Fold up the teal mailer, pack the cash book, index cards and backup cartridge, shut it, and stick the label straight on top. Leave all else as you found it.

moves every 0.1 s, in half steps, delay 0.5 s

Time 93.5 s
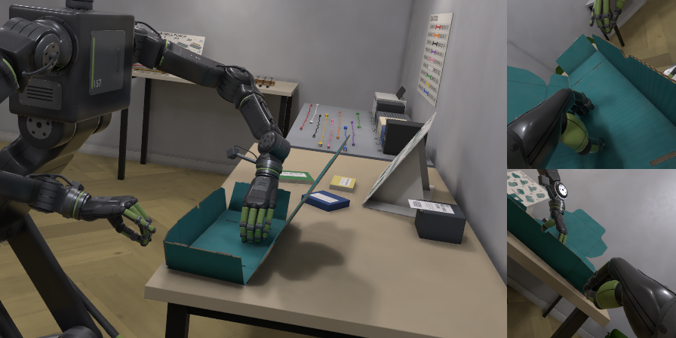C515 R462625539567574492574433502000t515545623i522551626m504549624r488551622l472589609e374573485 L520631583502600499525500597058t515491624i521417625m504418625r488417622l472415610e500555669

Rl500499500 Lt500497500i500501500
Lm500501500
Lt500493499i500504499m500503499
L500502500500500500500t501489499i500506499
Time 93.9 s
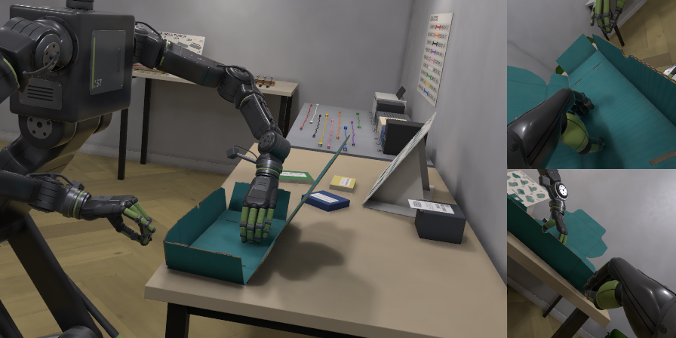C515 R462625539567574492575433502000t514542623i522552626m504549625r488551622l472588609e373573485 L520631583502600500525500597058t515490624i521416625m504417625r488417622l472415610e500555668

L501508502t501490499
L501514502t500494500i500502500
Ri499498500 Lt499505501i500496501m500498501
Lt498506501i500494501
Ri499497499 Lt498507501
Rt500502500 Lt498507500i500493500
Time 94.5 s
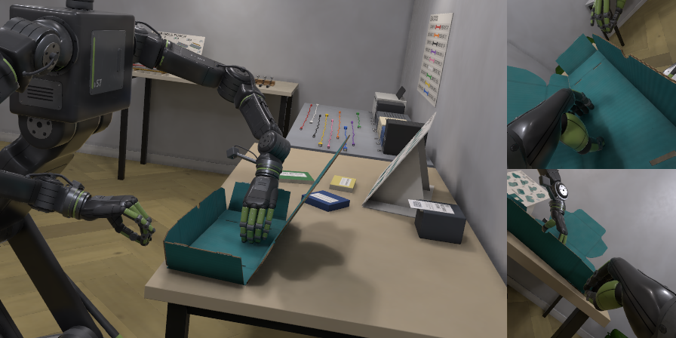C515 R462625539567574492575433502000t515542623i522551625m504549625r488551622l472587609e373573485 L520631583502600500525500597053t515487624i521419625m504419625r488417622l472415610e500555668

Lt498507500i500493500m500498500
Lt497507500
L501500502t497507500
Rt501502499
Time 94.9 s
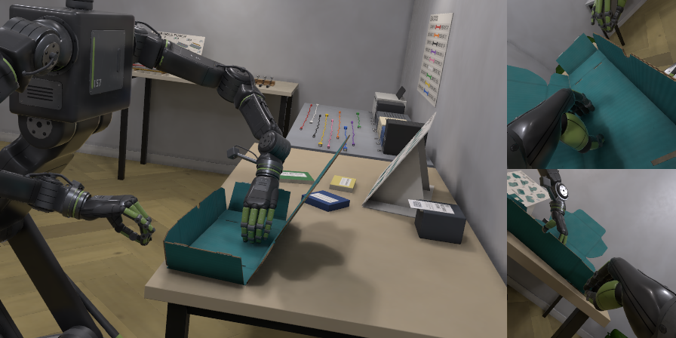C515 R462625539567574492574433502000t515542623i522552626m504549625r488551622l472587609e373573485 L520631583502600500525500597050t516485624i521422625m504419625r488417622l472415610e500555668

Lt499502499i500499500
Lt501497500i500502500
hold
Rm501499500 L499500503t501497500i500503500
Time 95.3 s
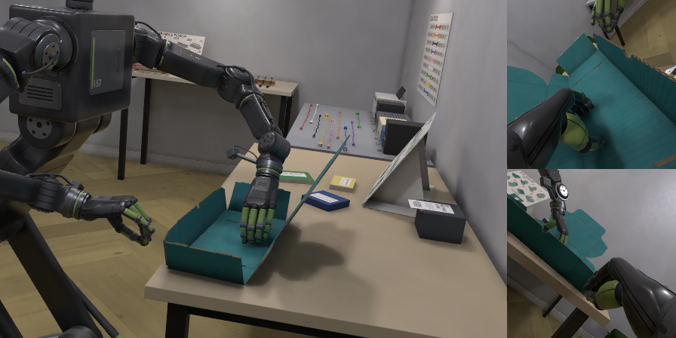C515 R462625539567574492574433502000t514542623i521551626m504550625r488551622l472587609e373573485 L520631582502600500525500597056t516487625i521416625m504418625r488417622l472415610e500555668

L498506505t501497500i500503500
L494512508
L494514508t502496500i500503500
Lm500501500
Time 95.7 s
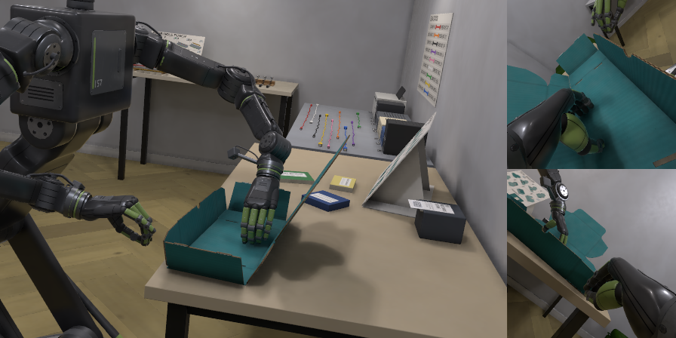C515 R462625539566574492575433502000t514542623i521551626m504550625r488551622l472587609e374573485 L520631582502600500525500597061t514492624i521415625m504417625r488417622l472415610e500555668

Lt503496500i500504500
Lm501501500
R508504504499502498500 Lt503495500
R531524508500506487500
R555540510500508481500 Lt504494500i500505500m500501500
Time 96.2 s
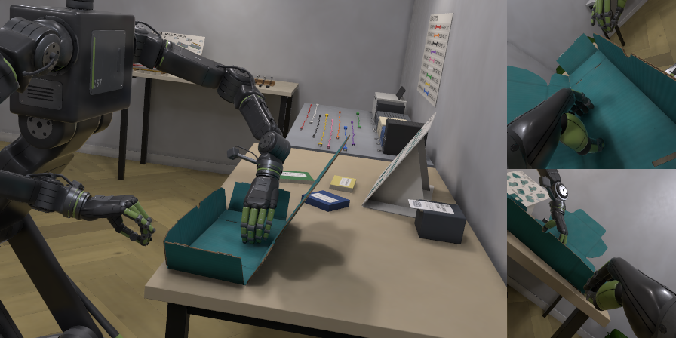C515 R462625539567574492575433502000t515542623i521551626m504549625r488551622l472587609e373573485 L520631583503600499525500597060t513491624i521416625m504416625r488417622l472415610e500555668

R564526501499496492500 Li500505501
R562506489500480506500 Lt504494501
R549496489500470517500 Lt504494501i500506501
R539494490499468522500l501499500 L496514506
R534492494500470523500 Lt503495500
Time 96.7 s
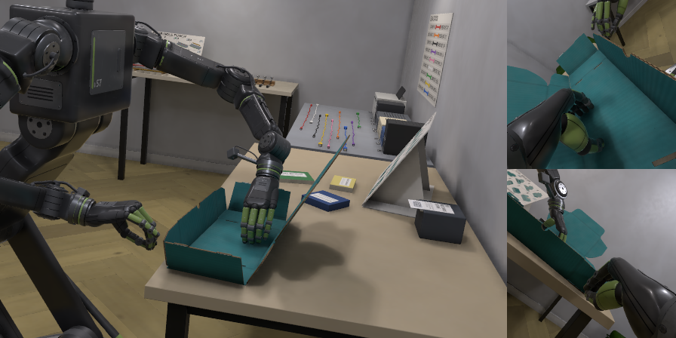C515 R466629540571570490570429500000t515542623i521551626m504549625r488551622l472587609e374578487 L520631583503600499525500597060t514491624i521416625m504417625r488417622l472415610e500555668

R533492497499472526500 Li500505499
R532490499497472527500l500499500
R530490502495474527500
R528492507494478530500
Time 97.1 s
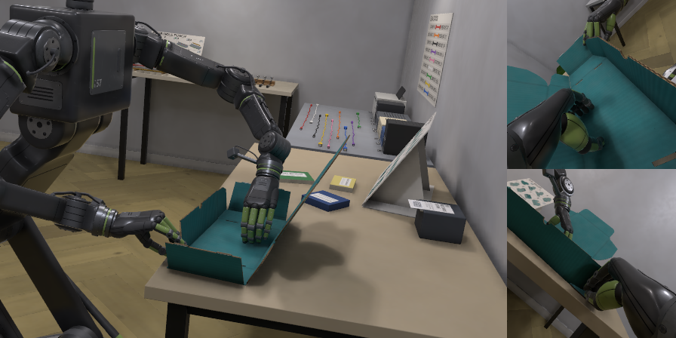C515 R478631538567574500574433511000t515541623i521551626m505548625r488551622l472587609e381579487 L520631583502600499525500597057t515489625i521417626m504418625r488417622l472415610e500555668

R526492508492480531500
R524492508489482529500l500499500
R525492510489482529500e577454490 Li500502500
R525492517489478529500e582454499
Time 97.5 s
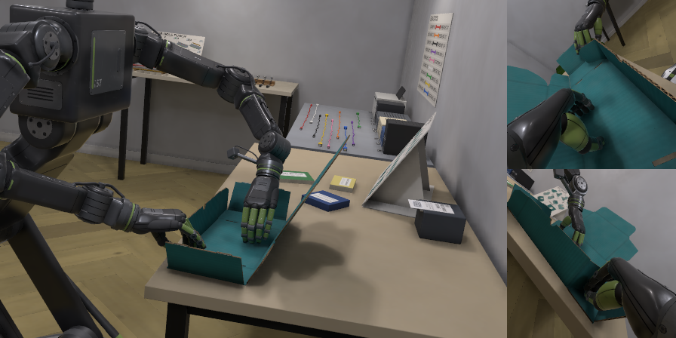C515 R485630538550586511581449528000t515541623i521551626m505549625r488551622l472586609e389571480 L520631583502600499525500597055t515489624i521419625m504418625r488417622l472415610e500555668

R523492522489476529500e595442505
R520492527488476527500e603434515 Lt502496500i500501500
R518494532486474526500e602436525
R515494537485472524500e599436535
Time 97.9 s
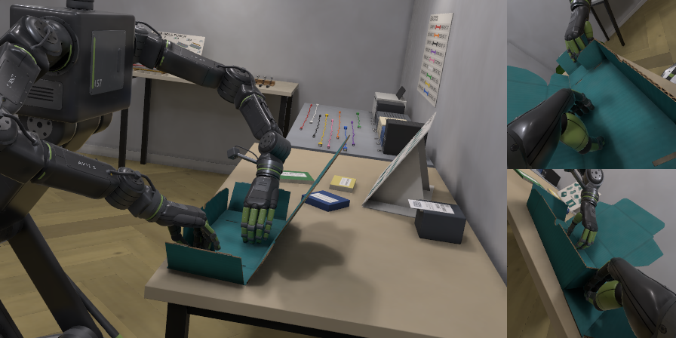C515 R490629539529595511585469543000t515541623i521551625m504549625r488551622l472585609e405560475 L520631583502600500525500597055t515489624i521419625m504418625r488417622l472415610e500555668

R511496538487472524500e594444545
R504496541493470522500e572466542 Li500500501
R494498544498468520500e551490535 Lt502497500
R484500546502468518500
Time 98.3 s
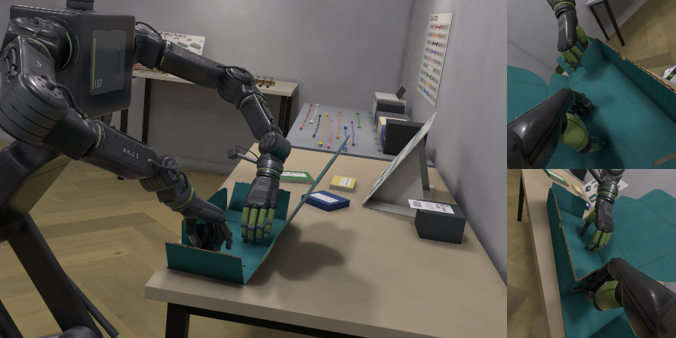C515 R495628544508600506580490559000t515541623i521551625m504549625r488551622l472584609e424549476 L520631583502600500525500597055t516489624i521419625m504418625r488417622l472415610e500555668

R479500548507468519500
R482498534508476512500 Li500499500
R490498514 Lt501498500
hold
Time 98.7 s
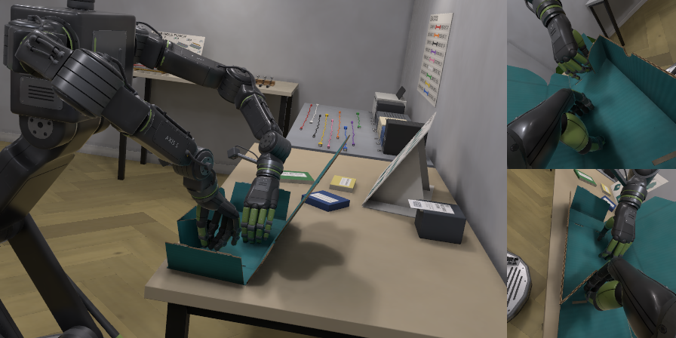C515 R496628552490600498565508576000t515541623i521551626m504549625r488551622l472584609e444538484 L520631583502600500525500597055t516488624i521418625m504418625r488417622l472415610e500555668

R498498501501500502500
Li500499500
R500498500 Lt501499500
R513484489496504495500 Li500498499
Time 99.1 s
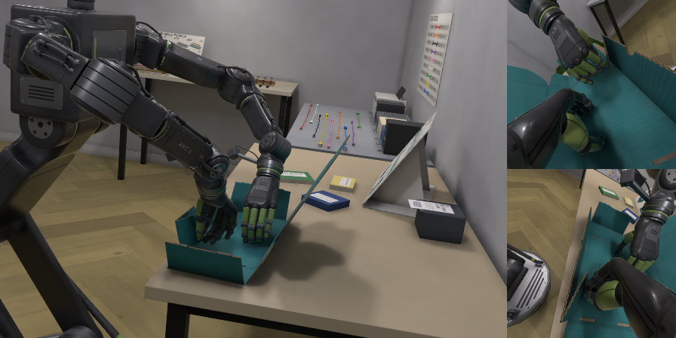C515 R492628560481598499548510587000t515541623i521551625m504549625r488551622l472584609e449541489 L521631583502600499525500597055t516488624i521418626m504418625r488417622l472415610e500555669

R531464474493506487500
R532436470493508481500e486448484 Li500498500
R520412474493512479500
R510420456498512482500 Lt501499501
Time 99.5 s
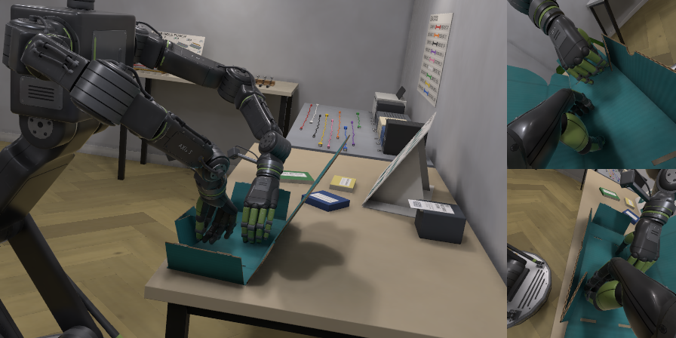C515 R492628560480598499547510588000t515541623i521551626m504549625r488551622l472584609e449542489 L520631583502600499525500597055t515488624i521418626m504418625r488417622l472415610e500555669

R504448428506510487500 Lm500499501
R501474438508506493500 Lt501500501
R501492472
Lt501500500
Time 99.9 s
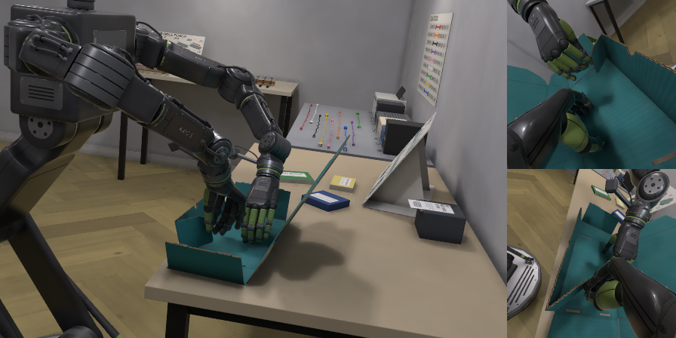C515 R498618555490599496553509584000t515541623i521551626m504549625r488551622l472584609e448535487 L520631583502600500525500597056t515488624i521417625m504418625r488417622l472415610e500555668

Lt501500500
Li501498501m499498500
R498498501
R500498487501500497500 Lm499498500
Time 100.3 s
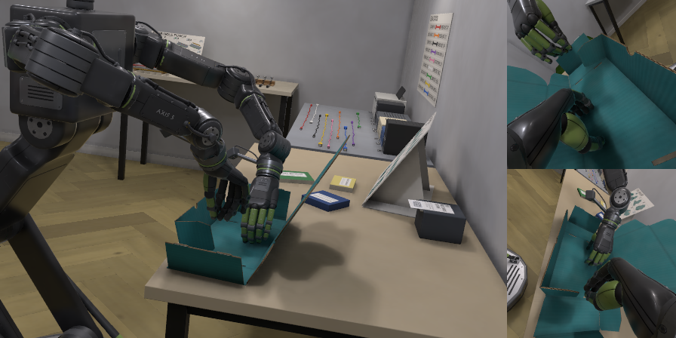C515 R499608543498600499559502581000t515541623i521551626m504549625r488551622l472584609e435530479 L520631583503600500525499597055t515488625i521418625m504419625r488417622l472415610e500555668

R500496447507504495500 Lt500501500
R504496409515506495500 Lm501500500
R514498395517506494500e443532478
R531502402516504492500e471532491 Li500498500
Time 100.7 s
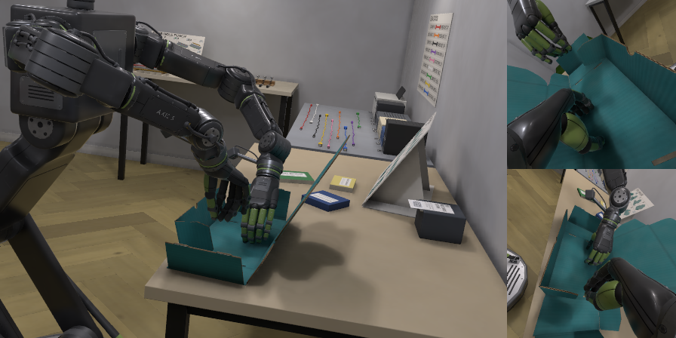C515 R500608543498600499559502581000t515541623i521551626m504549625r488551622l472584609e435530479 L520631583502600500525500597056t515488625i521418625m504418625r488417622l472415610e500555668

R560510424517504494500e511538507 Lt500501500m500501500
R583518441515502495500t500502499e548544523
R593520452513500495500e568548537
R590520460513502495500e578546547 Li500497499
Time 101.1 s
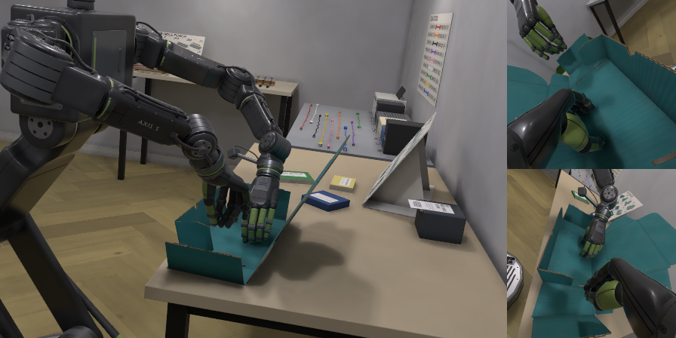C515 R501608529501600506561494579000t515541623i521551626m504549625r488551622l472584609e426534475 L520631583502600499525500597056t515488624i521418626m504416625r488417622l472415610e500555668

R575522473511502496500e569548552
R564524484509502495500e565552558 Li500497500
R559528494507502495500e570552571 L494514506500500500500
R549540519507500495500e566550579
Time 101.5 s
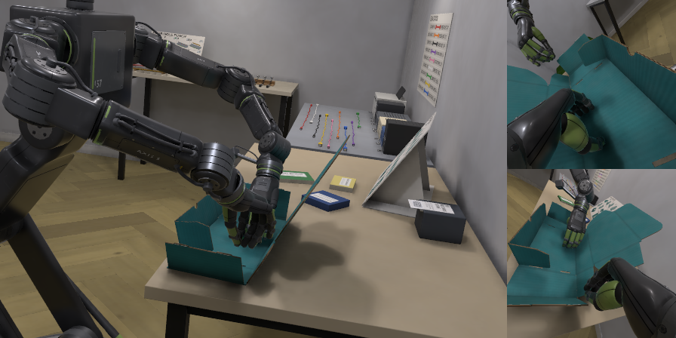C515 R515611513505598518562483576000t515541623i521551626m504549625r488551622l472584609e428542476 L520631583502600499525500597056t515489624i521418626m504417625r488417622l472415610e500555669

R538554542507500495500e562546586 Lm500499500
R514548546505500496500 L496514508
R485532541504500499500
R463520532504502499500 Lt500501501i501500500
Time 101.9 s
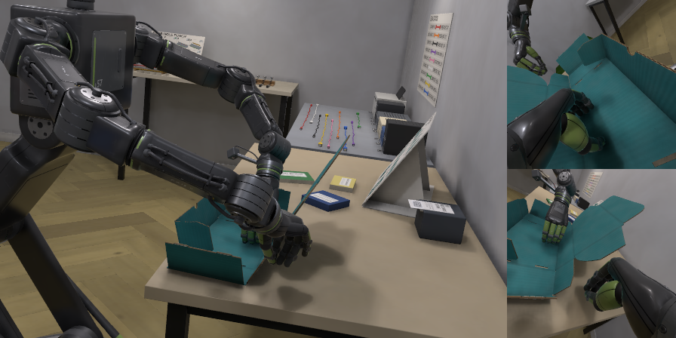C515 R531617508508596527562474574000t514541623i521551626m504549625r488551622l472584609e443553487 L520631583502600500525500597057t515489624i521416625m504418625r488417622l472415610e500555668

R445510530
R433502528501500497500
R432498528499500498500 Li500501500
R432498530497500499500t501508498i499495498m500499499l500499500
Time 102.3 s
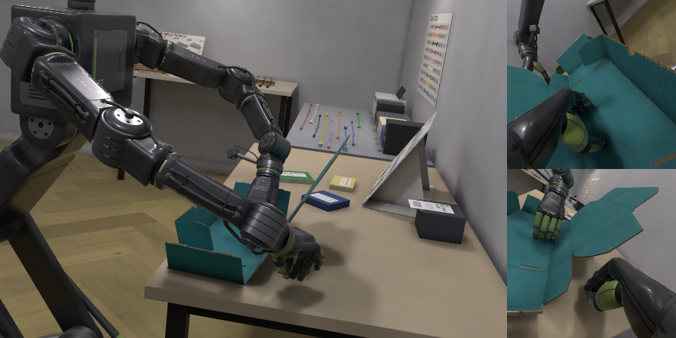C515 R536627517510594533561468572000t514541623i521551626m504549625r488551622l472584609e454563502 L520631583502600499525500597057t515489624i521416625m504417625r488417622l472415610e500555669

R434498536494500500500t503521492i498487495m500495497l500498500e446480462 L496514508
R438498541488498502500t505533482i498480490m500491494l500498500e461468467
R443496550479494505500t506535480i498478489m501490494l500497500
R450494558471492508500i499477488 Li500501500
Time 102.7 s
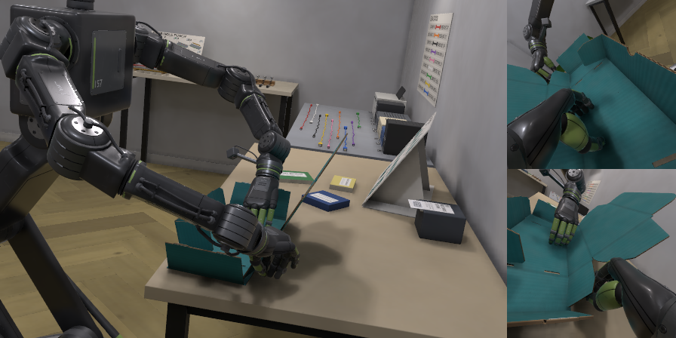C515 R525629522512593534561466571000t514541623i521551626m504549625r488551622l472584609e440566490 L520631583502600500525500597058t515489625i521416625m504417625r488417622l472415610e500555668

R470494566467492508500t507531482l500497500
R493496570464494506500l500497500
R513498567463496504500 Lt501500499i500502500
R529500564466496499500t504527483i497479490m497492495l501498500
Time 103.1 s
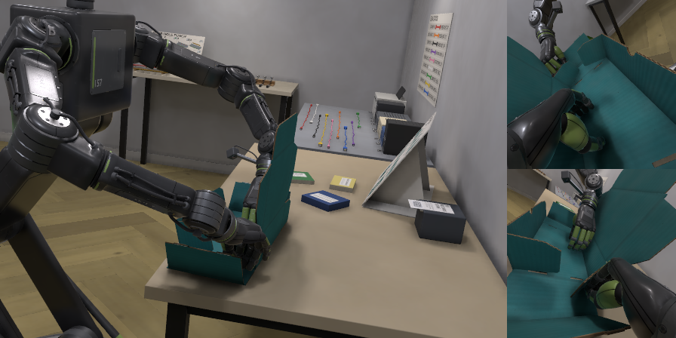C515 R511629529511596526561473574000t513546622i520551626m503549624r488551622l472582609e427561481 L520631583503600500525499597058t515489625i521416625m504417625r488417622l472415610e500555668

R543502555469498492500t502520489i498484493m496494497
R546504541476498485500t501511493i499489495m496497498 Li500502501
R531502521487500488500t500502498i498494498m498499500
R509500507496500495500t499492501i498502501m500501501 Lt501499501
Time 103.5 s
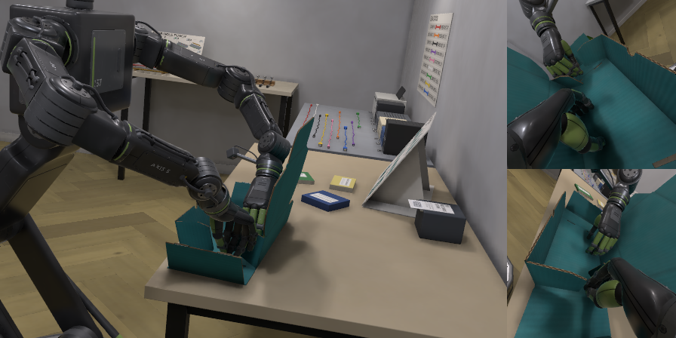C515 R507628543506600502558495581000t516547622i522552626m508550625r488551622l472577609e435549481 L520631583503600500525499597058t515490625i521417625m504417625r488417622l472415610e500555668

hold
R496496499
R477488502505498507500m500501500 Li500502500
R458474502510494516500e488472483
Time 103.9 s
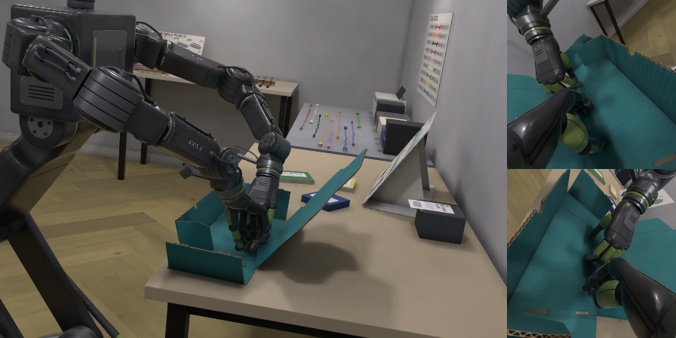C515 R516629553513598483556507582000t514549621i524549625m503549625r488551622l473575609e450545491 L520631583502600499525501597058t515490624i521417625m504417625r488417622l472415610e500555668

R454454497514490516500i500499500e479466476 Lt501498500
R462434494515486514500t502513495i499492497m500496498e468468469
R471420489517480511500t504526487i497484493m501492496l500499500e467476471 Lt502498500
R477420489516480509500t505529484i497483491m501491495
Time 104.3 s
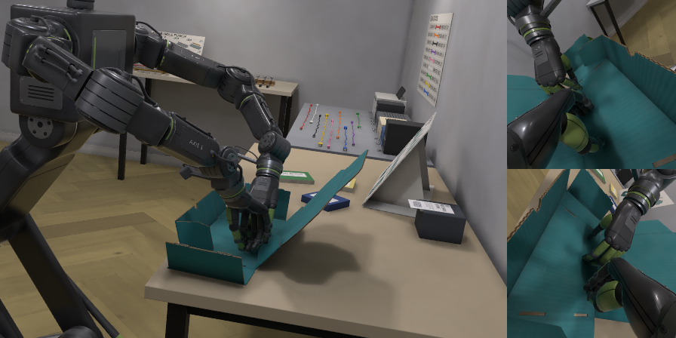C515 R515629553513598483556507582000t513543621i523551626m503550626r488551622l473575609e451545492 L520631583502600499525501597058t515490624i521417626m504417625r488417622l472415610e500555669

R487448494511488507500t504519490i499488494m501494496 Li500503499
R496480499t504510495i503492497m501496498
Rt502501499i502498500m502498500
Rt499490503i499506503m501500501l500501500
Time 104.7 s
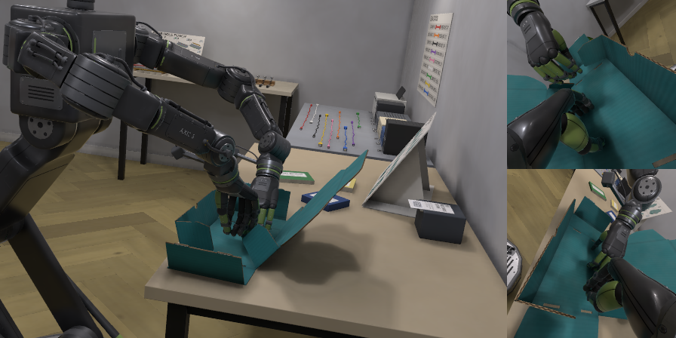C515 R506618552504600493549504587000t513545621i523549625m503550625r488551622l473575609e446539486 L520631583502600499525500597058t515490624i521417626m504417625r488417622l472415610e500555669

Rm501500500
Rt499492502 Lt502497501i500501501
R497498491504498499500i501503501 Lm500501501
R490494455511490496500t499489502i501508502m500505500r500504500l499498500
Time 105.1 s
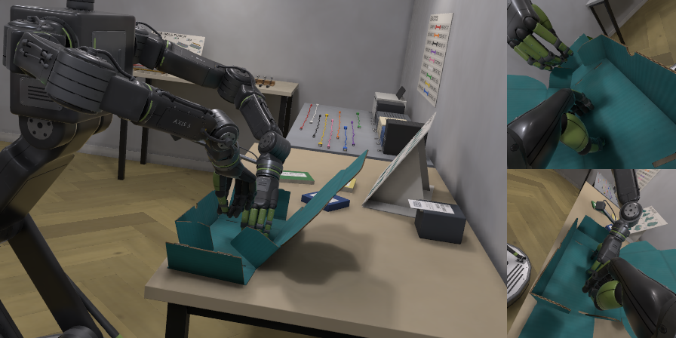C515 R504609551500600500542500591000t514551618i524546624m502550625r488551622l473574609e441537483 L520631583502600499525500597057t515490624i521418625m504417625r488417622l472415610e500555669

R482490417519484493500t499483502i502514503m499513502r500511500l499495500
R477488400521484493500t500483502i500516502m500513500r500510500l500493500e427524466 Li500501500
R477490398521484493500i500509500m500511500r500508500e434518475 Lm500500499
R476498400519486493500t501495501i500510499r500507500e447518483
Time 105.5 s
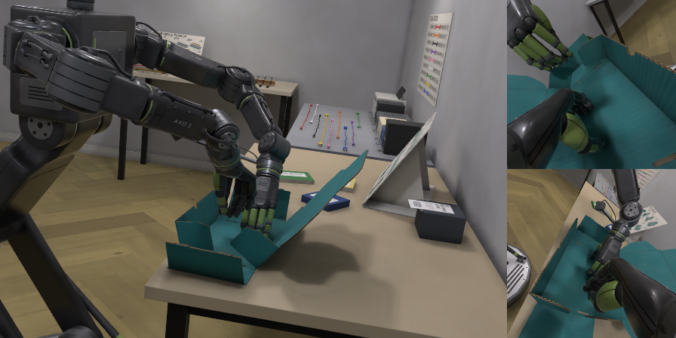C515 R504609551500600500542500591000t513546619i523549625m504550625r488551622l473575609e441537483 L520631583502600500525500597057t515489624i521418625m504417625r488417622l472415610e500555668

R474512409517490494500t501499501i499506498e460518489
R482528436511494496500t501501501i499504499 Li500499500
R489542468508496497500t501501501
R497552499t501501501 Lt502498500
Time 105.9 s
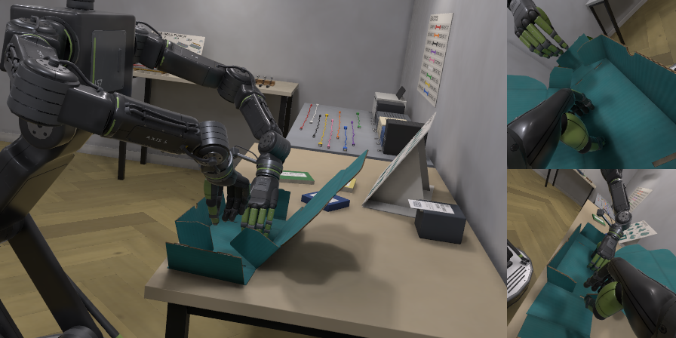C515 R500607533504599513532487594017t512529622i524560628m503562626r488560622l472570609e429542476 L520631583502600499525500597056t515489625i521419626m504418626r488417622l472415610e500555669

R503550516t501501501i499499500
R503530516i499499499 Lt502498499
Rt501501501i499499499 Li500499500
Rt501501500m501500499
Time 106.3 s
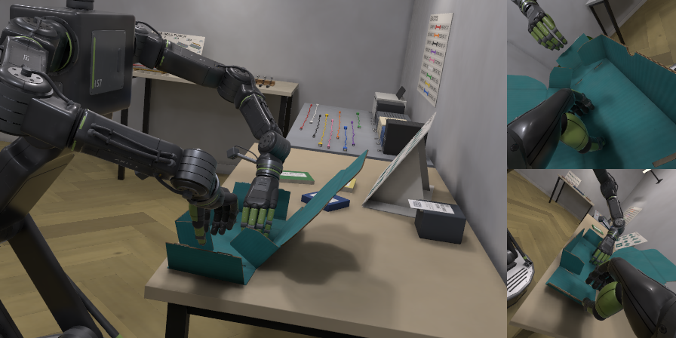C515 R495612516507597524525475594025t513526623i523567626m503566626r488566622l473568609e420546474 L520631583502600500525500597056t515489625i521419625m504417625r488417622l472415610e500555668

Li499499500
Rt500505500i500495500m500494500r500495500l500495500
Rm500496500
Ri500494500m500495500r500495500l500495500 Lt502497501i500498501
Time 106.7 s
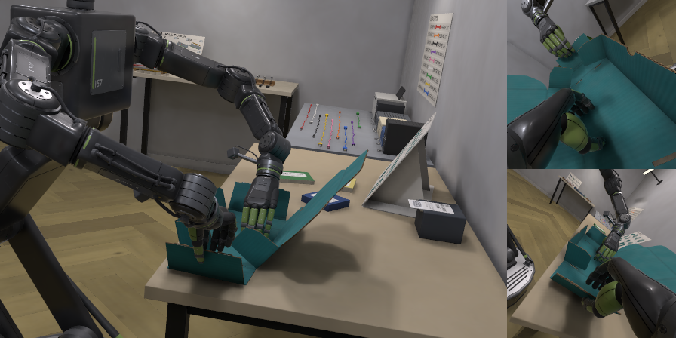C515 R495620518507597525524474594024t514527624i522566626m503566626r488566622l473568609e422551475 L520631583502600499525500597057t515489624i521418625m504417625r488417622l472415610e500555668

Rt500505500i500494500m500495500r500495500l500495500
Rt500505500i500494500m500495500r500495500l500495500
Rt500505500i500494500m500495500r500495500l500495500
Rt500506500i500494500m500495500r500494500l500494500
Rt500506500i500495500m500495500r500495500l500494500
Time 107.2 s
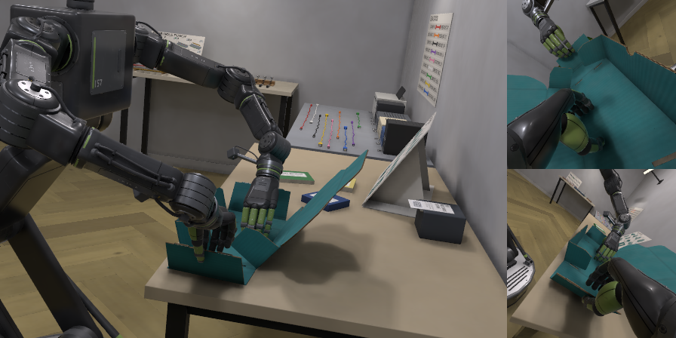C515 R495620518507597525524474594017t515531625i521562626m504562625r488563622l473565609e422551475 L520631583502600499525500597057t515489624i521418625m504417625r488417622l472415610e500555669

R499490504t500502500m500495500r500495500
R502462518498500501500t501509497i499494498m500499499r500494500l500495500 Li500497499
R507436532494500502500t502518492i499490495m500498497
R510430547487500505500t503525489i499488494m501497497r501496498e511458496
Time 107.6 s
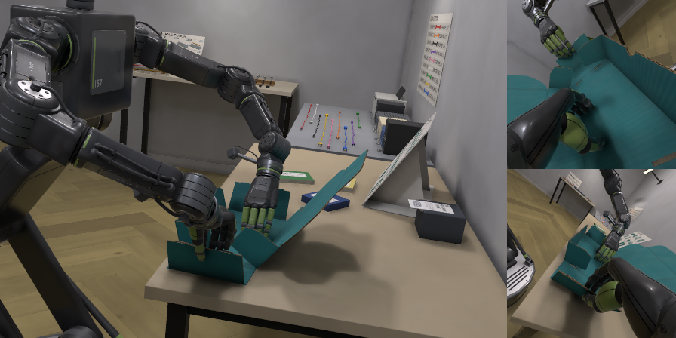C515 R495620518507597525524474594006t515535625i521555626m504557625r488557622l473559609e422551475 L520631583502600499525500597056t515489624i521418626m504417625r488417622l472415610e500555669

R512436559480500505500r501494497l501498499e526456501
R516444571479500505500i498488495m500496499l501497499e544456510 Lt501498500
R519458578477500506500r501495498
R519472584475502507500m500497499 Li500499501
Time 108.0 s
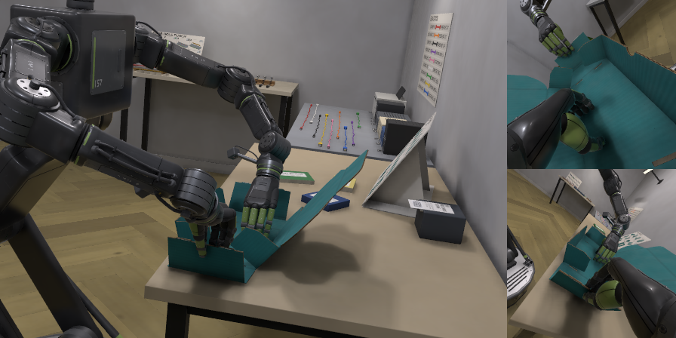C515 R496617519507597525524475594000t515537625i521552626m504552626r487552622l473553610e421550475 L520631583502600499525500597056t515489624i521418626m504417625r488417622l473415610e500555669

R519484578477502506500 Li500500501m500500501
R510492547487502505500
hold
hold
